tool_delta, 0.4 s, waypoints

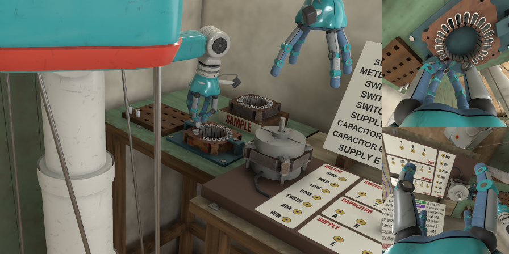R 231 212 780, 0 100 0, -28 0 96, 126, tips 0 -73 123, 72 0 123, 0 72 123, -72 0 123. L 49 461 1134, -10 99 5, 86 11 -50, 9, tips 0 12 123, 7 0 123, 0 -11 123, -10 0 123. Base. Camera 534, 2 40 92, 100 -6 0

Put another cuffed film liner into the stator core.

R500500500 L501499513494496505491t500484490i481500487m500523484r524500483 B500500500
